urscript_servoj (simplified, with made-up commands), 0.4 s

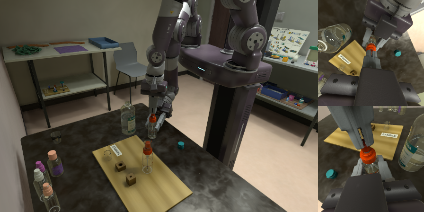R joints -41 53 60 79 0 -77 0, 388 98 55, 68 59 -43, 66 -75 1, 36. L joints -16 26 35 103 -1 16 -109, 387 98 138, 1 0 -100, -81 59 -1, 3. Torso joints 727. Base. Camera 673 730 537, -39 -79 -48, -91 42 4
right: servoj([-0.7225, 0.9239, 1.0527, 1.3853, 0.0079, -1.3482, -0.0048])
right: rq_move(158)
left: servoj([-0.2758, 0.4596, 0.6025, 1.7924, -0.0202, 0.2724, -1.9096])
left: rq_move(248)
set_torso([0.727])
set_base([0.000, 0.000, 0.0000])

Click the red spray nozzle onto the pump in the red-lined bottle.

right: servoj([-0.7210, 0.9240, 1.0511, 1.3852, 0.0063, -1.3434, -0.0061])
right: rq_move(178)
left: servoj([-0.2726, 0.4860, 0.6089, 1.7752, -0.0199, 0.2588, -1.9134])
left: rq_move(238)
set_base([0.000, 0.000, 0.0001])
